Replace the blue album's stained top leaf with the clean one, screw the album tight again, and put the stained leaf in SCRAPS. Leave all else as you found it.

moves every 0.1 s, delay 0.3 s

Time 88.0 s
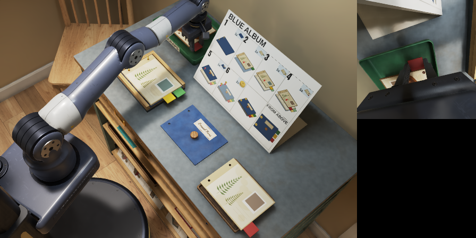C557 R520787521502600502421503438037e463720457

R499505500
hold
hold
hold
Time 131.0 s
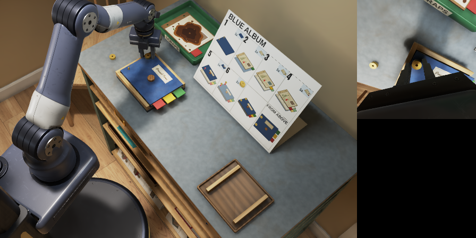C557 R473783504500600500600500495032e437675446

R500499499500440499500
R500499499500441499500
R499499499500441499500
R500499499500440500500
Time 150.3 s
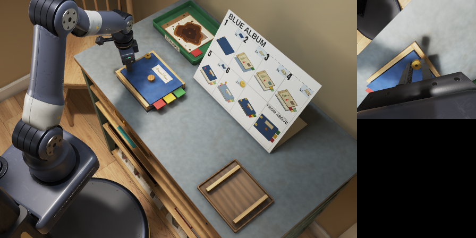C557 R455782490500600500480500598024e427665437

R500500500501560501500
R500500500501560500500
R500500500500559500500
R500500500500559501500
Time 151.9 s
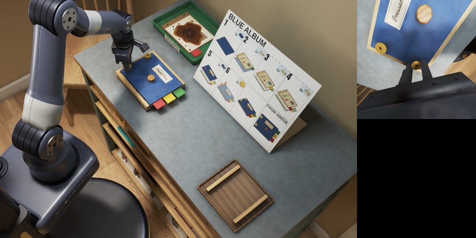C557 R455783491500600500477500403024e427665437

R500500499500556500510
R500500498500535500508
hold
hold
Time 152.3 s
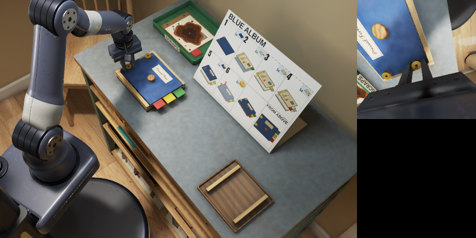C557 R455783491500600500410500457024e427665437

hold
hold
R500499500500475500500
R500499500500451500500
R500499499500442500500
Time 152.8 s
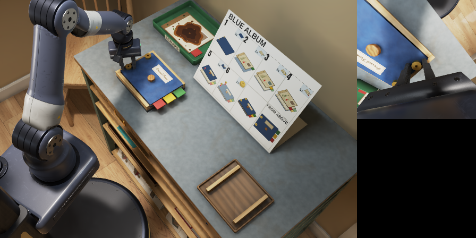C557 R455783490500600500401500487032e427665437

R500499499500441500500
R500500499500440500500
R500500499500441499500
R500499499500441499500
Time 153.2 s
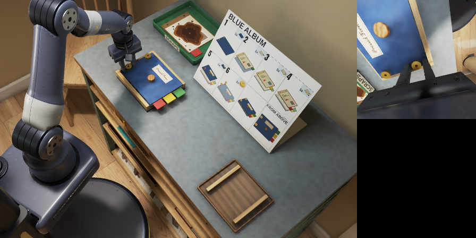C557 R455783490500600500424500435032e427665437

R500499499500441500500
R500500499500440500500
R500500499500440500500
R500499499500441499500
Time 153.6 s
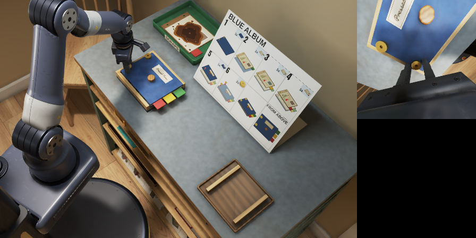C557 R455783490500600500503500400032e427665437

R500499499500441499500
R500499499499441499500
R500500499499441499500
R500500500500441500500
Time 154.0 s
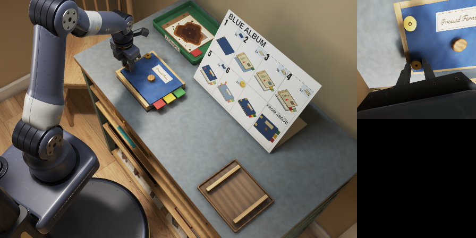C557 R455783490500600500580500440032e427665437

R500500500500440500500
R500499499500440499500
R500499499500440499500
R500499499500440500500
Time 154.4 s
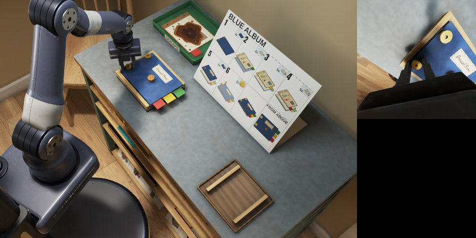C557 R455783490500600500597500525032e427665437

R500500499500441500500
R500499499500440499500
R500499499500441499500
R500499499500441499500
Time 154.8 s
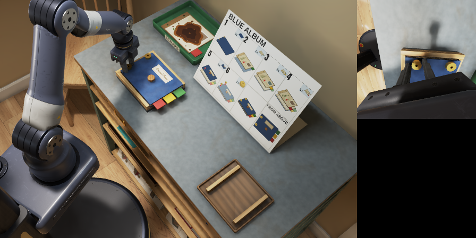C557 R455783490500600500542500591032e427665437

R500500499500445500481
R500500499500466500500
R500500499500487500500
hold
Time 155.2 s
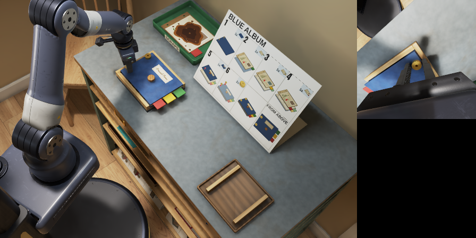C557 R455783490500600500455500589032e427665437

R500499499500505500500
R500499499500525500500
R500499499500547500500
R500499499500558500500
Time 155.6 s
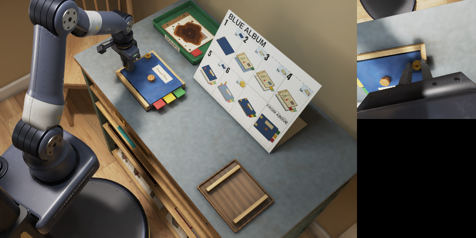C557 R455783490500600500430500571024e427665437

R500499499500559500500
R500499499500559501500
R501499499501559501500
R501499499501559500500
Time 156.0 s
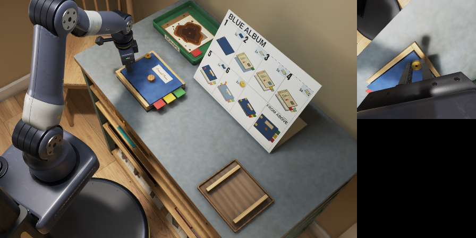C557 R455783490500600500481500598024e427665437

R500499499500559500500
R500499499500559500500
R500499499501560501500
R500499499501559501500
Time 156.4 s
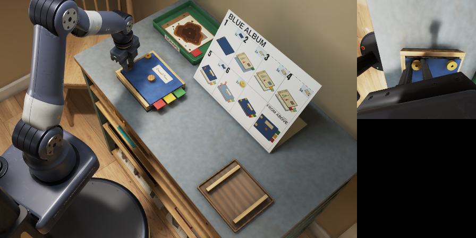C557 R455783490500600500564500576024e427665437

R500499499500559501500
R500499499500559501500
R499499499500560501500
R499499499501560501500
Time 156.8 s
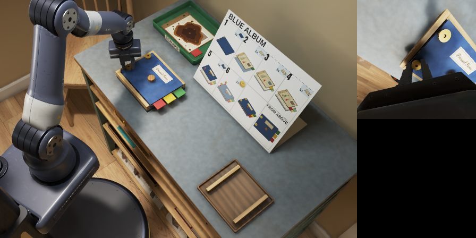C557 R455783490500600500600500498024e427665437

R499499500501560501500
R500499500501560501500
R500499500501559501500
R500499499501559500500
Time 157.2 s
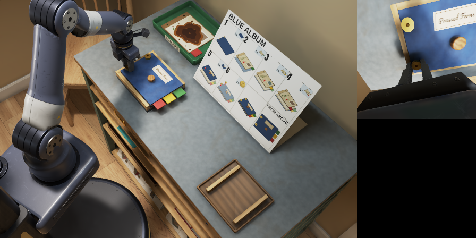C557 R455783490500600500561500421024e427665437

R500499499501559500500
R500499499501560500500
R500499500501559501500
R500499500501559500500
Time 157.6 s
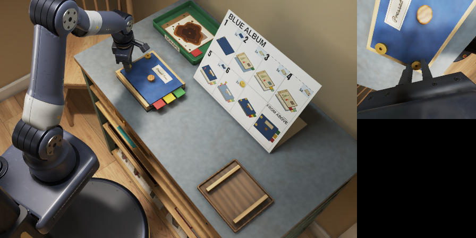C557 R455783490500600499477499403024e427665437

R500499499501556500510
R500499499501535500508
hold
R500500499500502500500
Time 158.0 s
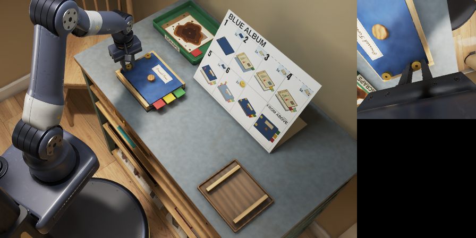C557 R455783490500600500410500457024e427665437

hold
hold
hold
R500499499500475500500
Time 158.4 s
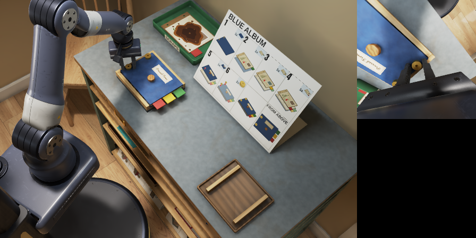C557 R455783490500600500401500487032e427665437

R500499499500450500500
R500499499500441499500
R500500499500440499500
R499500499500440500500
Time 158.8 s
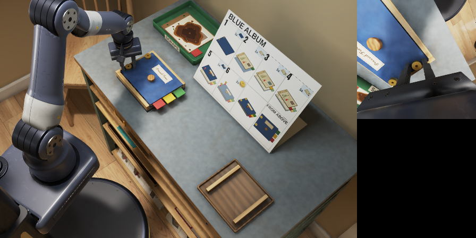C557 R455783490500600500407500463032e427665437

R500500499499441500500
R500499500500441499500
R500499500500440499500
R500499499500441500500
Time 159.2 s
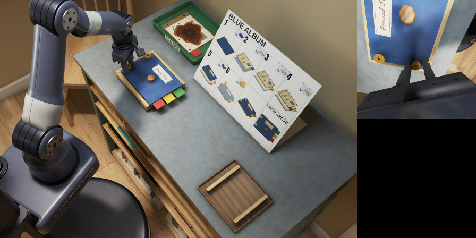C557 R455783490500600500470500404032e427665437

R500499499499441500500
R500500499500440500500
R500500499500440499500
R500499499500441499500
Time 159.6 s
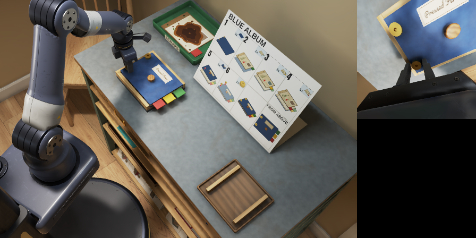C557 R455783490500600500555500417032e427665437

R500499499500440500500
R500499499500440500500
R500500499500441499500
R500499499500441499500
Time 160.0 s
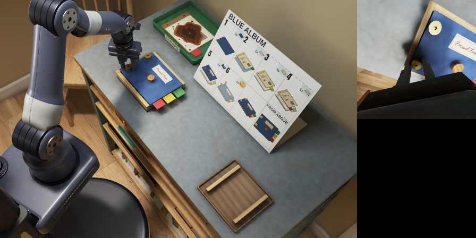C557 R455783490500600500600500491032e427665437

R500499499500441499500
R500499499500440499500
R500500499499440499500
R500500499499440500500
